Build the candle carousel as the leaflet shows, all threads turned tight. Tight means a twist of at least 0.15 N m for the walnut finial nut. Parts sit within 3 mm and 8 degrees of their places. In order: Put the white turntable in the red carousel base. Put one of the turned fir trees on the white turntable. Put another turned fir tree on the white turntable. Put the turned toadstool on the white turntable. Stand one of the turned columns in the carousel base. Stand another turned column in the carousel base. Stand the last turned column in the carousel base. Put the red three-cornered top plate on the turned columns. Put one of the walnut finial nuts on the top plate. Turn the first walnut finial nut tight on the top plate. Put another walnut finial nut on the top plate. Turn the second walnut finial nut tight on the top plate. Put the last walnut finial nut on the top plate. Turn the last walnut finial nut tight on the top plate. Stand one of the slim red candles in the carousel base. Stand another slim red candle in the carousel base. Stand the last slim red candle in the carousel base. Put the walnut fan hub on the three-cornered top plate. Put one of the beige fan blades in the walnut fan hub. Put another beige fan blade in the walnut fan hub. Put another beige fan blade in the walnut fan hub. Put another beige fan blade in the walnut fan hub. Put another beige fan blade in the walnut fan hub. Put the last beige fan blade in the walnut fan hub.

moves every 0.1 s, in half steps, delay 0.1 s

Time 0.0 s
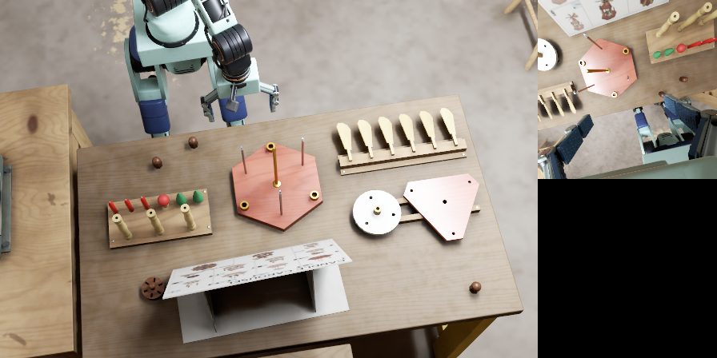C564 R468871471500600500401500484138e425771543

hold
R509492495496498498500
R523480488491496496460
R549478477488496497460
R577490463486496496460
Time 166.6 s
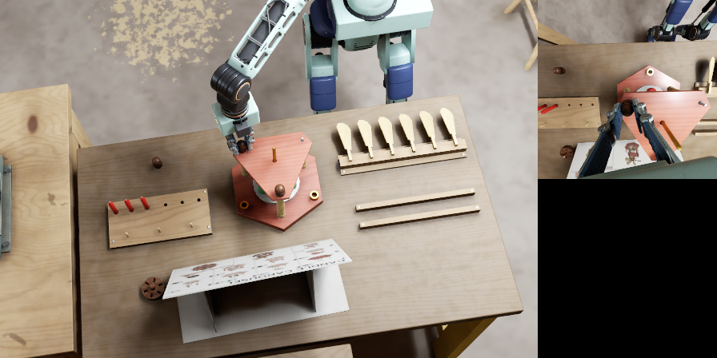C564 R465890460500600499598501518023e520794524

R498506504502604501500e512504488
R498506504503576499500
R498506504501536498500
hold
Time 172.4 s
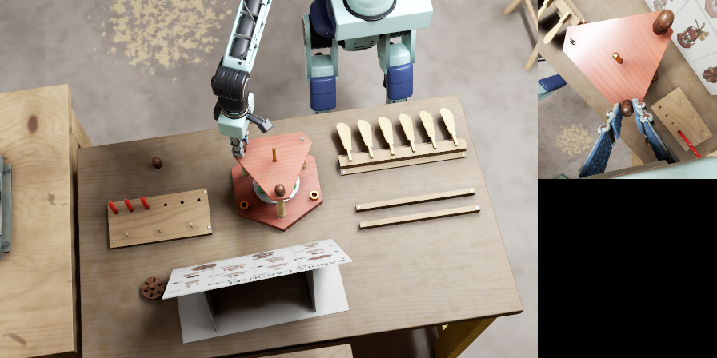C564 R464891460499600500455500411023e497799540

R501502498498604499500
R501502498500604500500
R501502498500604500500
R501502498500606500500e517492492
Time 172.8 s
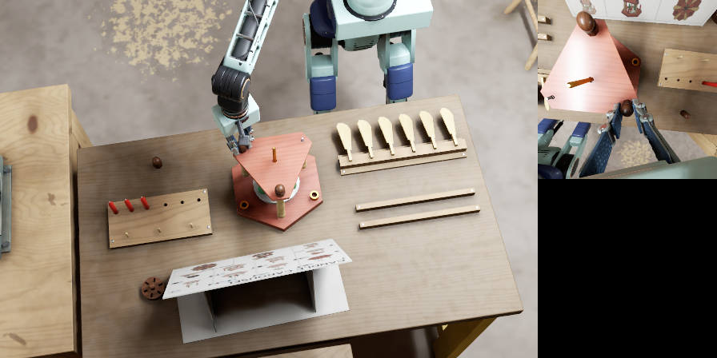C564 R465891461500600500405500468023e502796536

R501502498500606500500
R499502497499604502500
R499502497499604502500
R499502497499604502500
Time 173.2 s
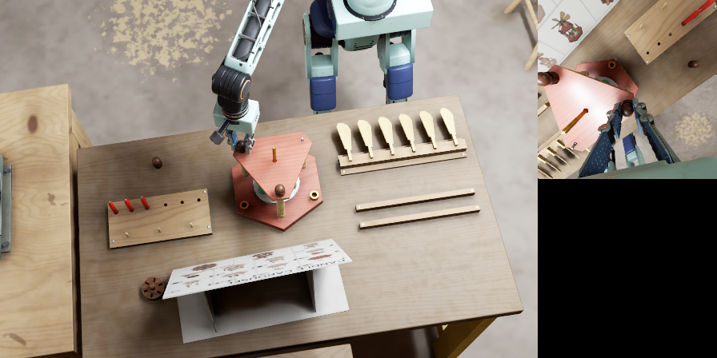C564 R465891461500600500410500544023e506795534

R499502497499606502500
R498502499499606502500
R496502498499604502500e515498491
R496502498499604502500
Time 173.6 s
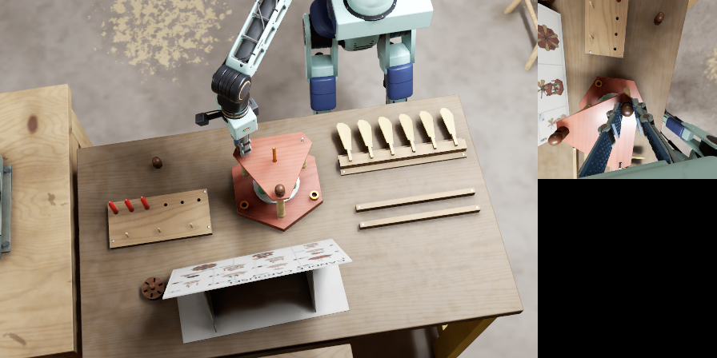C564 R465891460500600500468500595023e511794531

R496502498499606502500
R497504501500606500500
R497504501500604500500
R497504501500604500500
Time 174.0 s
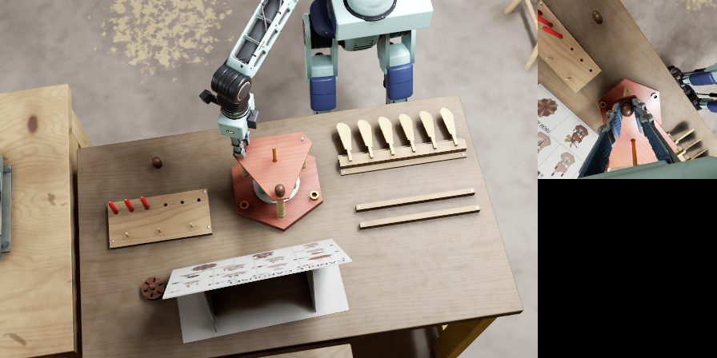C564 R465891460500600500536500593023e514794529

R497504501500606500500
R497504503502604501500
R497504503502604501500e514500488
R498504504502604501500
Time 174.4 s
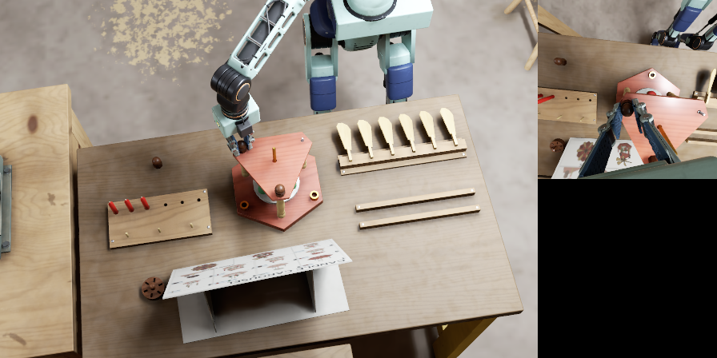C564 R465891460500600499595500532023e519794525

R498504504502606501500
R498504504502602501500
R498504504503564499500
R498504504503524499500
